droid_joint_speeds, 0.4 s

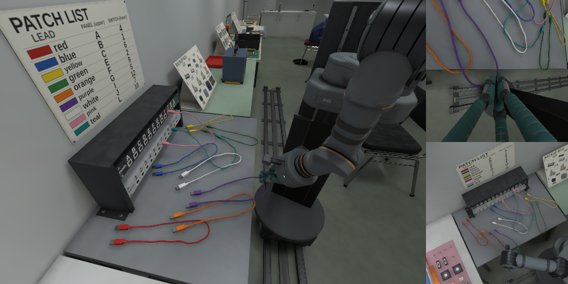R joints -37 52 64 126 97 -40 117, 372 -129 43, -25 -52 -82, -35 -74 58, 6. Torso joints 826. Base. Camera 843 -49 576, -66 -41 -63, -52 86 -1

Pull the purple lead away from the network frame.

[-0.48, 0.66, 0.21, 0.13, -0.59, -0.13, 0.59, 1.00, 0.001, 0.000, 0.000, 0.000]
